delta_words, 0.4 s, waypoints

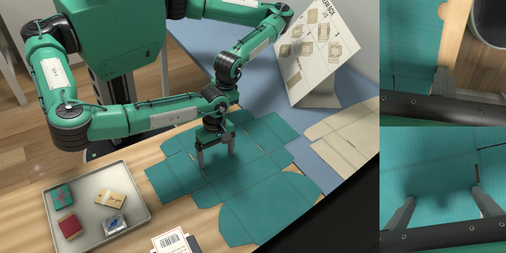R 91 769 567, 10 98 -19, -88 0 -48, 100. L 125 773 780, 0 100 0, -50 0 87, 0. Base. Camera 1585, 1 74 67, 100 -1 0

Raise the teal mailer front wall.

R down 13 near 2 tipaway 0 open 1 L right 5 up 11 near 8 tipaway 0 B500500500
